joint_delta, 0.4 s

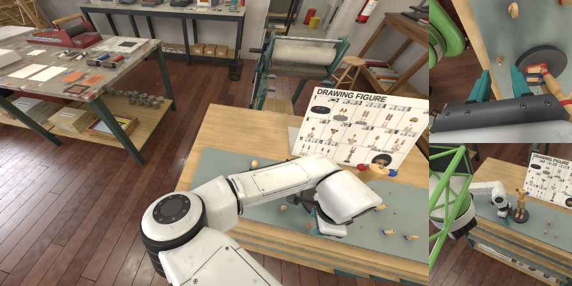R joints -54 67 110 124 -67 -75 31, 600 -128 909, -6 -25 -97, 97 -24 0, 41. Torso joints 508. Base. Camera 518 194 1422, 62 -1 -79, -1 -100 0

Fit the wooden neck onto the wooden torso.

R499496506495506504502500 B500500500
